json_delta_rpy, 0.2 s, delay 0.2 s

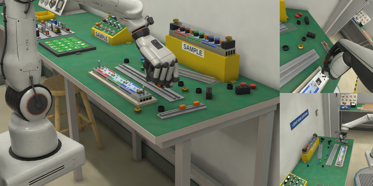R 501 -155 63, -2 9 -100, 16 -98 -9, 0, tips 25 51 154, 26 80 157, 9 64 89, -14 60 80, -31 59 73. Base. Camera -604 -1176 688, 64 66 -39, 71 -71 -3

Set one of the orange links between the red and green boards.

{"arm": {"position": {"x": 8.1, "y": 31.8, "z": -1.1}, "rotation": {"roll": -0.4, "pitch": -0.1, "yaw": 7.9}}}
